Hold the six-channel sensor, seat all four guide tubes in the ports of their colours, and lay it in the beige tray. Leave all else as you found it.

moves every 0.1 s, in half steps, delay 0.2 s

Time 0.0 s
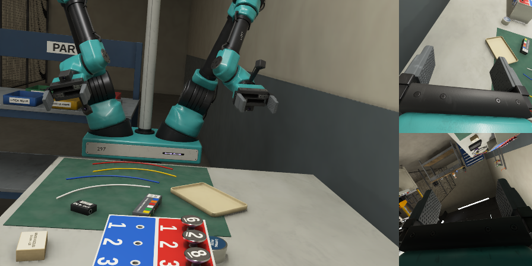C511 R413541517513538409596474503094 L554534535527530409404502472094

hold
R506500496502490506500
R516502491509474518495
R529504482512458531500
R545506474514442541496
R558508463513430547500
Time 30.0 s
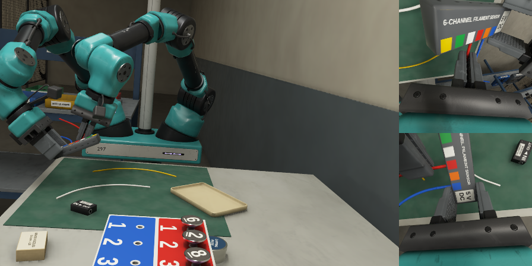C511 R427562469572569507510500401034 L438559484468595499406468488003

L503498488
L503500490
L501502490
L500502492
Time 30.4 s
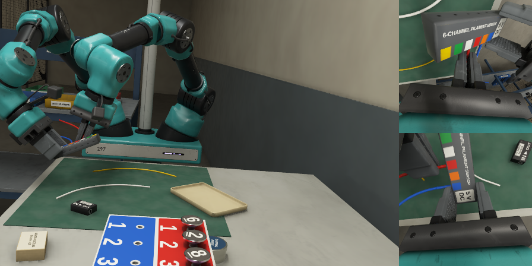C511 R428562469572569507510500400034 L439559482468595500406468489003

L500500494
hold
L500498500496498500500
L498498508496496500500
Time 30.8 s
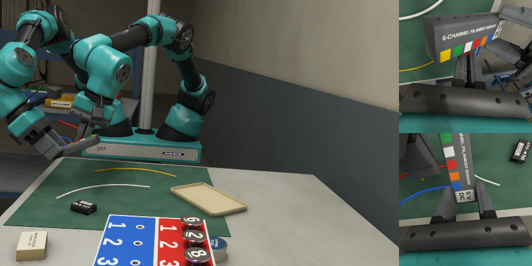C511 R427562469572569507509500400034 L438559482468595500406468489003

L499498514
L499500514
L499500510
hold
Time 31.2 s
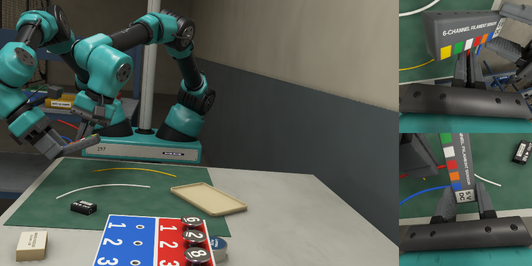C511 R427562469572569508511500401034 L438559483468595498406468488003

hold
hold
L500500500500500500510
hold
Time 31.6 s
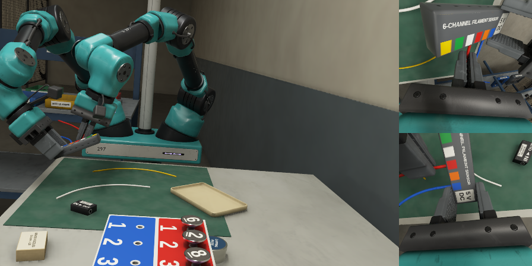C511 R427562470572569509512500401034 L438559484468595498406468488003

hold
hold
L502494504
L506484508
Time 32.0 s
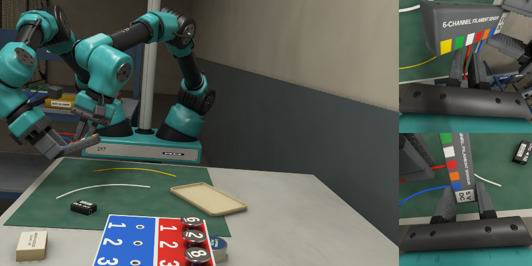C511 R427562469572569508511500401034 L438559484468595498406468488013

L517474513502492498503
L531468516508478496500
L543472514514460491500
L554492507517440487500
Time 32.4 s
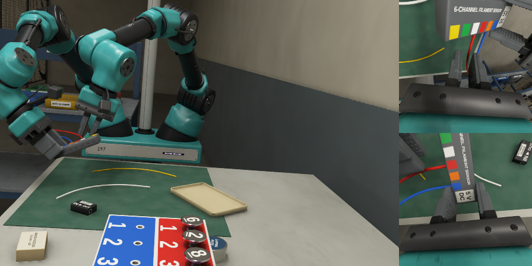C511 R427562469572569508512500401034 L441555487469595498406469483016

L560512499519428483500
L562526491519424483500
L559540487515422483500
L557550485513422483500
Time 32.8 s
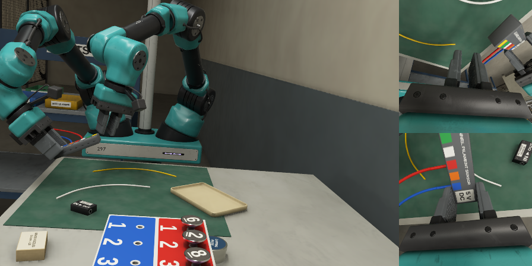C511 R427562469572569508511500401034 L451554488478598498419481444016

L553558483509422483500
L553568481507420482500
L543570484505428486500
L533568486501442490500
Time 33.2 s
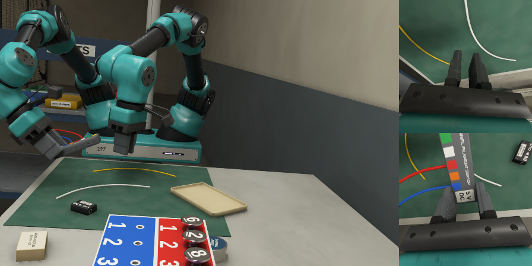C511 R427562469572569508511500401034 L466566485493600499471497404016

L522558491500462492500
L512542495500484496500
L504524498500496500500
hold
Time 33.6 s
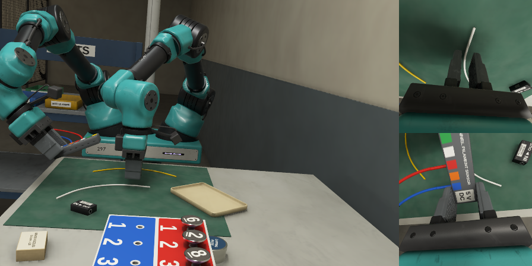C511 R427562469572569508511500401034 L472580482500600500509500400016

hold
hold
L498502500
L494504498
L492510498
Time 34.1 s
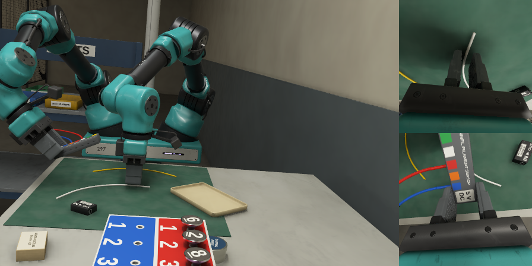C511 R427562469572569508512500401034 L472582482500600500509500400016

L494514500500502500500
L498512500
L500508500
hold
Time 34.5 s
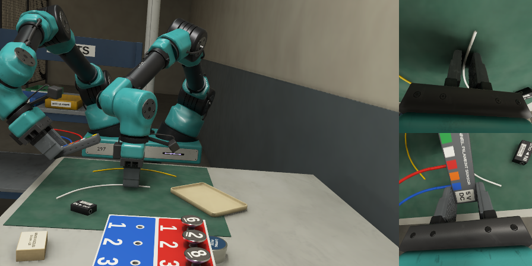C511 R427562469572569508511500401034 L471584482500600500508500400016

L500502500
L500502500500500500484
hold
hold
hold
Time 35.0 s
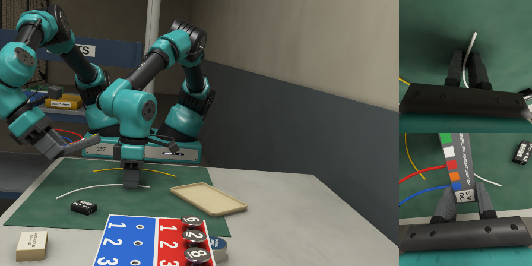C511 R427562469572569508512500401034 L471585482500600500508500400011

L500502498
hold
hold
hold
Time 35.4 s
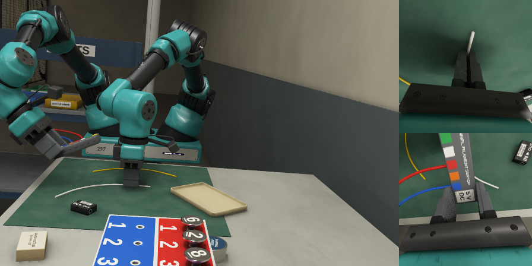C511 R427562469572569508512500401034 L471585482500600500508500400003

L500488500
L498470500
L492442504500502500500
L485422511500510500500
L473418517500540500500
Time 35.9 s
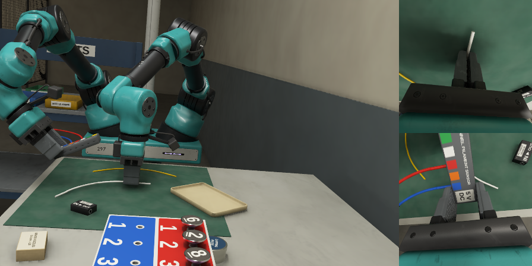C511 R427562469572569508512500401034 L471582482500600500508500400003

L463424522500572500500
L459440524500586504500
L457454524498590508500
L457466522497590512500
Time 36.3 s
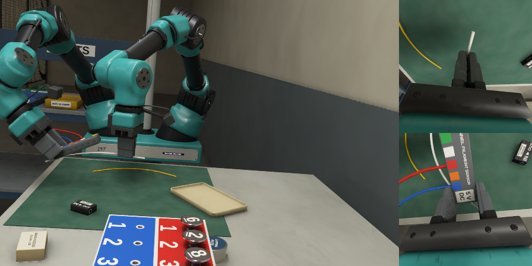C511 R427562469572569508512500401034 L466567484500600499486499401003

L455474520495588514500
L453482518491588518500
L451488517487584523500
L446496509485564527500
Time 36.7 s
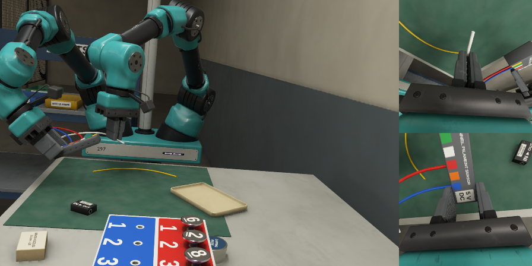C511 R427562469572569508512500401034 L455557490491600499422493438003

L444504501489544529500
L459512490495524520500
L479514481
L493510484500500504500
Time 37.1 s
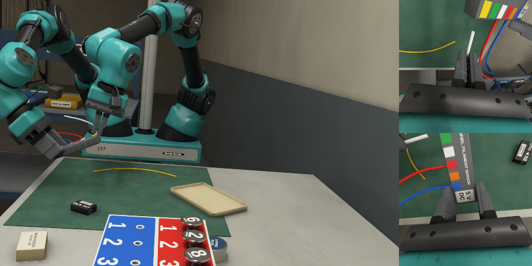C511 R427562469572569508512500401034 L444555492472596498405472485003

L498504494
hold
hold
hold
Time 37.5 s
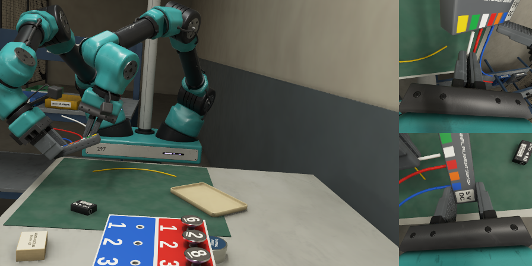C511 R427562469572569508511500401034 L441558489468595499406468488003

hold
hold
hold
L500500496
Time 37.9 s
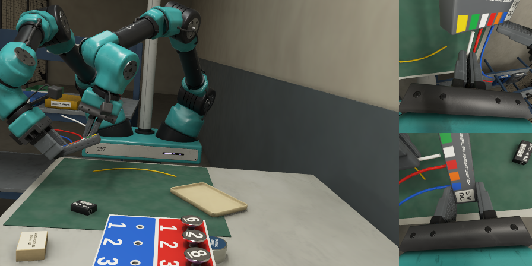C511 R427562469572569508512500401034 L441558489468595498406468488003

L500500492
L500500492
L502500492
L502502492
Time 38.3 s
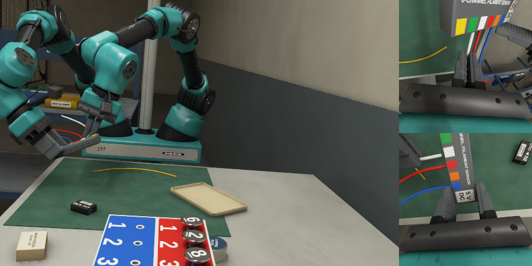C511 R427562469572569508511500401034 L441558488468595498406468488003

L502502492
L500500494
hold
hold
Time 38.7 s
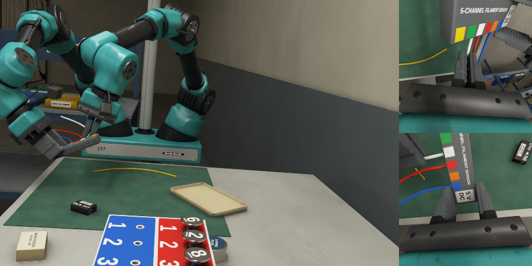C511 R427562469572569508511500401034 L441558487468595499406468488003

L500500500498500500500
L500500498
L502500492
L503500486502502500500
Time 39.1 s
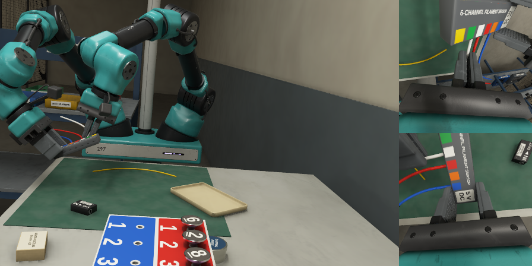C511 R427562469572569508511500401034 L441558486468595498406468488003

L503500484
L503500484500502500500
L503498484
L503498486
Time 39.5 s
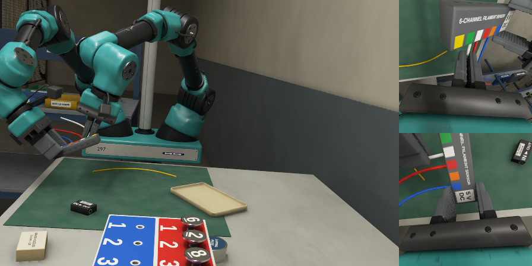C511 R427562469572569507510500401034 L441558484468595500406468489003

L503500488
L503502490
L501502490498500500500
hold
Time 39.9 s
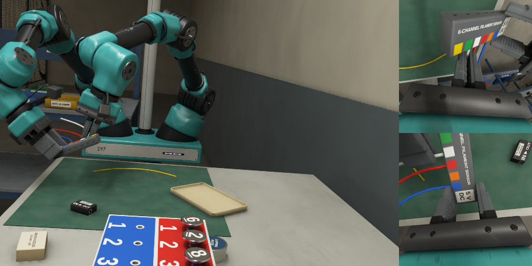C511 R427562469572569507509500400034 L442558482468595500406468489003

L500498492
L500498496
L500498502498496500500
L499500510496494500500
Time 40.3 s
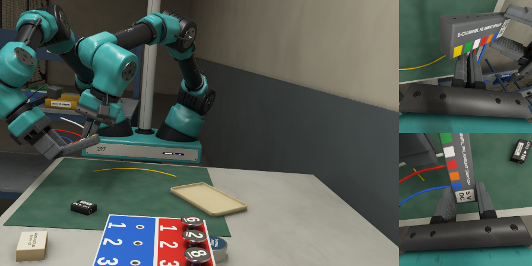C511 R427562469572569506509500400034 L442558482468595500406468490003

L499500514
L499500516
L499500510
hold
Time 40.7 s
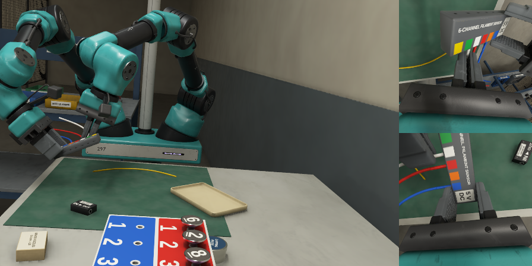C511 R427562469572569508511500401034 L441558484468595498406468488003

hold
hold
L500500502500500500510
hold
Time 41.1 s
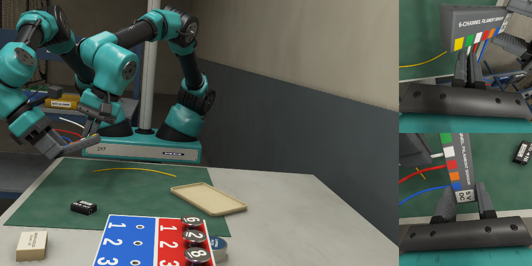C511 R427562470572569509512500401034 L441558485468595498406468488003

hold
hold
L500498500
L506490504
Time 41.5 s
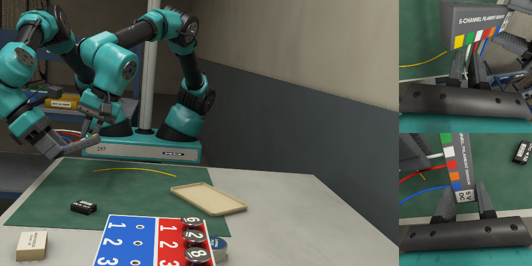C511 R427562469572569508511500401034 L441558485468595498406468488013

L517482511502498500503
L539482526506482494500
L562490539511466487500
L585506550515450483500
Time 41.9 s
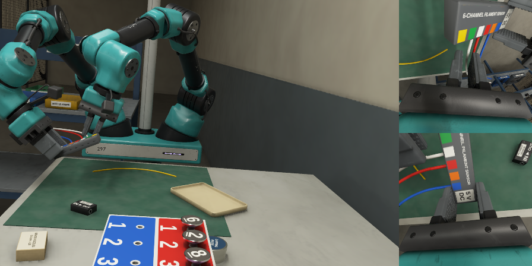C511 R427562469572569508511500401034 L442556486468595498406468487013

L597526555515440481500
L599538555513436479500
L599550555513434479500
L595562551509436480500
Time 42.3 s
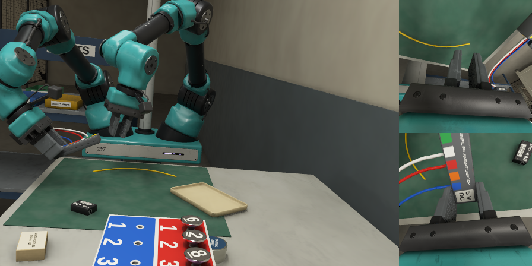C511 R427562469572569508512500401034 L460557497480598498414481452016

L587568546507440480500
L568568536503450486500
L550566527501460490500
L527550517502478494500
